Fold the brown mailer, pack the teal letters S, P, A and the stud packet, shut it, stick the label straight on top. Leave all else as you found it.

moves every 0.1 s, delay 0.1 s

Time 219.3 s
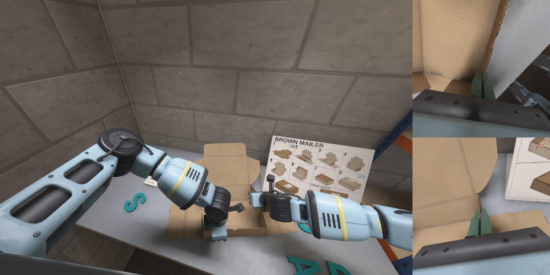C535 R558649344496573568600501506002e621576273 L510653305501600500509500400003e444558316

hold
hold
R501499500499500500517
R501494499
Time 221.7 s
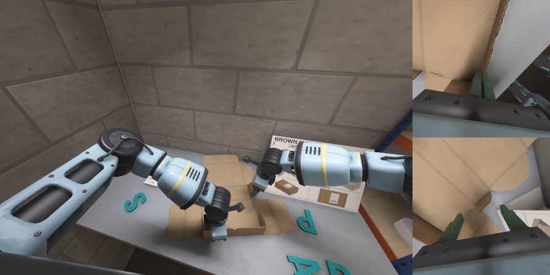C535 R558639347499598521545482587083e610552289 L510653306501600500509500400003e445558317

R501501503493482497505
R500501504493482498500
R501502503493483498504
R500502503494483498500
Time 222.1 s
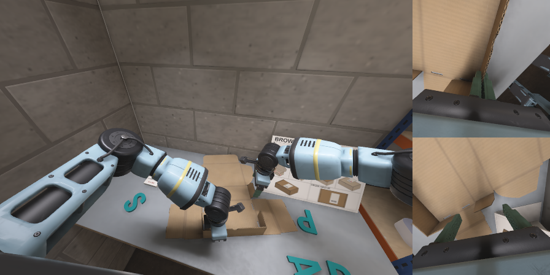C535 R558639348499600510519491598093e606552291 L510653306501600500509500400003e444558317

R500501503495485499503
R500501503496489499500
R500501502497493499500
R500501501498496500500
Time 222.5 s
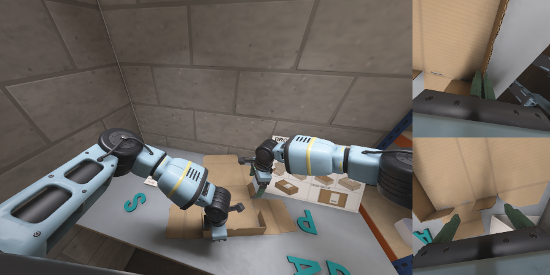C535 R558640349499600502497498600100e603554293 L510653306501600500509500400003e444558317

R501501501499498500500
hold
hold
hold
hold
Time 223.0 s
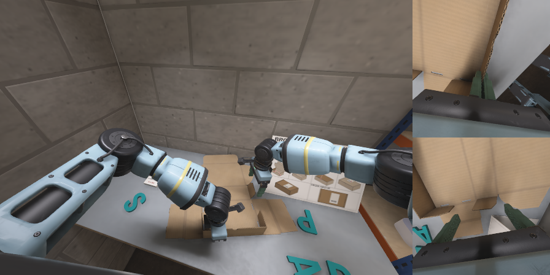C535 R558640349500600500493500600100e602554294 L510653306501600500509500400003e444558317

hold
R501522503500501500500e493510503
R502541505500502500500e488521504
R502536500
R502517496
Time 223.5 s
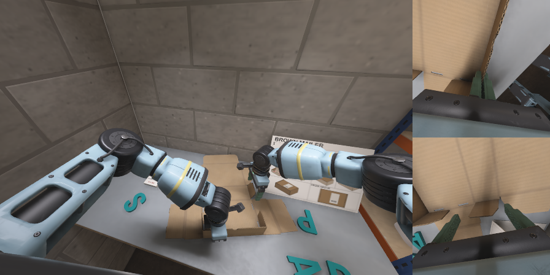C535 R559650349500600500495500600100e599559294 L510653306501600500509500400003e445558316

R501505493
R500502491
R501498490
R501495487
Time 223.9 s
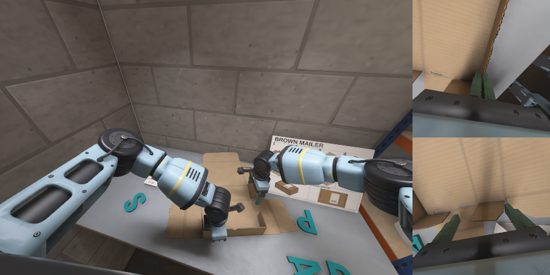C535 R559652346500600501495499600101e600560294 L510653306501600500509500400003e445558317

R501493484
R502493481
R502494478
R502496477
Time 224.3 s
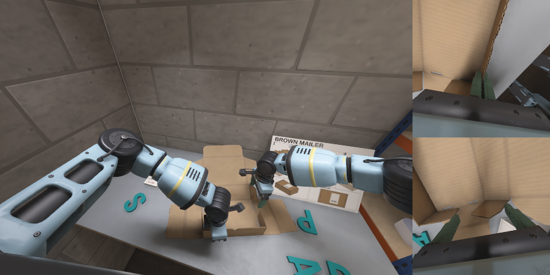C535 R559648341500600502495498600101e606557291 L510653306501600500509500400003e445558316

R502498477e509493495
R501500480
R501502486
R501502491
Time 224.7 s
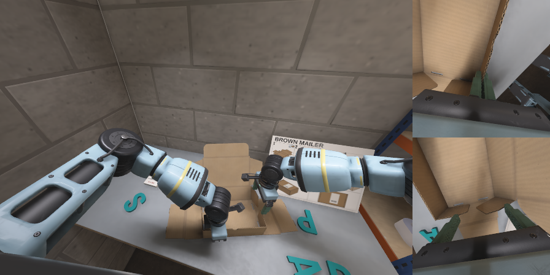C535 R559645333500600502495498600101e611553288 L510653306501600500509500400003e445558317

hold
hold
hold
hold
hold
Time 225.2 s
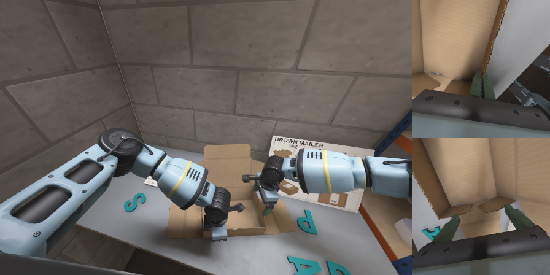C535 R560645331500600502495498600101e612553288 L510653306501600500509500400003e445558317

R500502497498500500488
R500501494498500500476
R500503492
R500505491499499500482
R501506491
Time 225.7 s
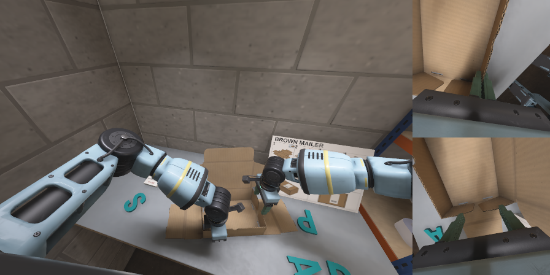C535 R559645330499600501495499600077e612553287 L510653306501600500509500400003e445558317

R501507492499500500488
R501509492
R501510493499500500496
R501511495
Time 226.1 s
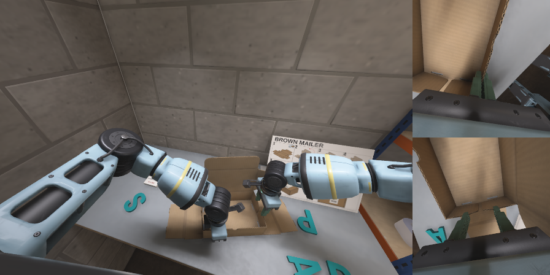C535 R559647327499600502495498600054e614553286 L510653306501600500509500400003e445558317

R501512496
R501512496
hold
hold
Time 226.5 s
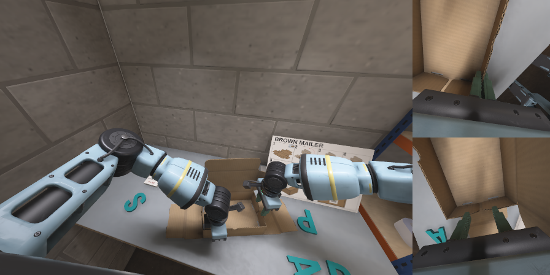C535 R560647326499600501494499600049e614554286 L510653306501600500509500400003e445558317

L498508501
L498504501500498501517
L498503501
R501512496499500499500 L500500501500498500524
L501494501
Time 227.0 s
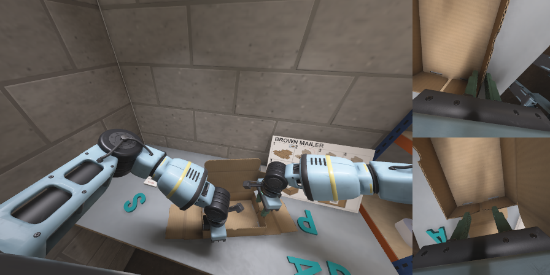C535 R559647325499600501494499600048e614554286 L510653305500600500510500400020e444558316

L500488500
L500479500
L499472501500498500506
L492471505500493500500
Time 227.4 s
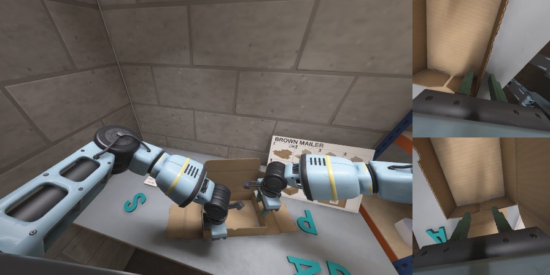C535 R559647326500600501494499600048e614554286 L510648306501600500511500401034e443555317

L483474509500487500506e479479501
L478484511499483500500
L477494512499482500507
L477498512499481500500
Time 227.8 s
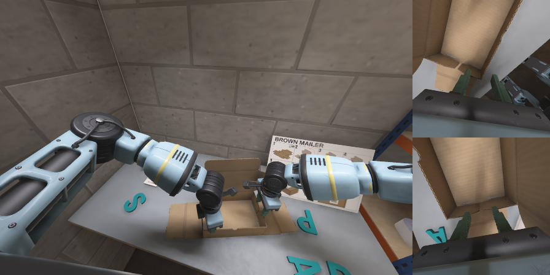C535 R559647326500600501495499600048e614554286 L503637309501600500528500404046e434547317

L476499513500481499506
L476499513500481499500
L476499512499481500506e476496495
L476499512499481500500e477496494
